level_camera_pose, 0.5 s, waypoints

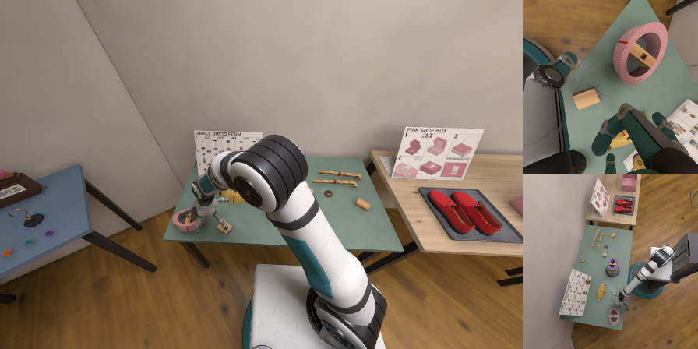R -260 745 399, -22 97 10, 24 -4 97, 158, tips 0 -84 147, -20 7 93, 49 67 147, -69 95 129, -112 -36 129. Base. Camera 897, 0 76 66, 100 0 0
R435686350478597510524496597158t500500500i500500500m500500500r500500500l500500500 B500500500

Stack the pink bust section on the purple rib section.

R411702357474595518516486598158t500501500l500500501
